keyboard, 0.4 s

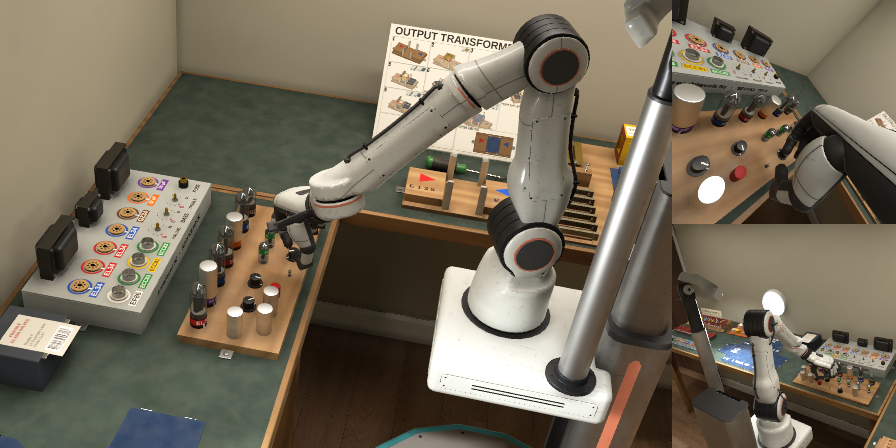R 10 1069 1384, 4 99 12, -42 -9 90, 10, tips 24 43 154, 26 86 156, 9 61 105, -14 57 94, -30 55 85. Base. Camera 1152, 5 58 81, 100 -9 0

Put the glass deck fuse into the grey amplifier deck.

> d3 f29 w9 i1 e4 x10 thumb 0 6 0 index 0 1 0 little 0 0 1
